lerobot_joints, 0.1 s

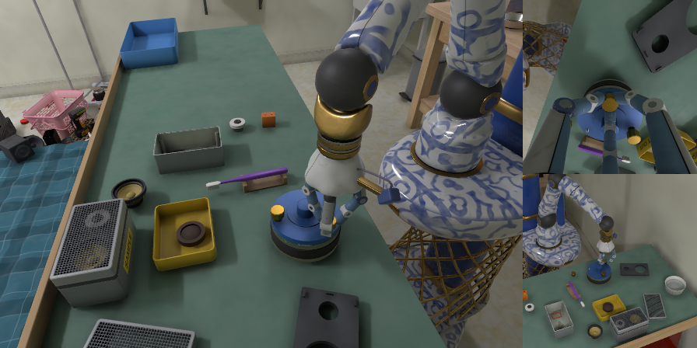R joints -1 17 21 107 -7 57 33, 457 136 972, 0 1 -100, 99 -15 0, 19, tips 0 -17 146, 15 8 146, -15 9 146. Torso joints 497. Base. Camera 684 469 1413, -24 -72 -65, -94 35 -4
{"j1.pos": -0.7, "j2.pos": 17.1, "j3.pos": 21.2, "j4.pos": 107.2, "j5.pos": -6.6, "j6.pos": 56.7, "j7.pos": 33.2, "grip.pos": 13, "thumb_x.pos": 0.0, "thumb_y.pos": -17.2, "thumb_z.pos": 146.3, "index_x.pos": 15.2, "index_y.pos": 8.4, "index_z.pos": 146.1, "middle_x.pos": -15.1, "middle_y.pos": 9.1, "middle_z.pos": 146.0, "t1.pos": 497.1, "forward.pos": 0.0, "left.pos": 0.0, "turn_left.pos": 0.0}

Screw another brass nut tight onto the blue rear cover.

{"j1.pos": -5.2, "j2.pos": 16.9, "j3.pos": 15.8, "j4.pos": 106.9, "j5.pos": -4.8, "j6.pos": 56.8, "j7.pos": 60.9, "grip.pos": 3, "thumb_x.pos": 0.0, "thumb_y.pos": -2.9, "thumb_z.pos": 139.0, "index_x.pos": -3.0, "index_y.pos": -1.3, "index_z.pos": 135.8, "middle_x.pos": 1.8, "middle_y.pos": -1.2, "middle_z.pos": 136.1, "t1.pos": 497.2, "forward.pos": -0.1, "left.pos": 0.0, "turn_left.pos": 0.0}
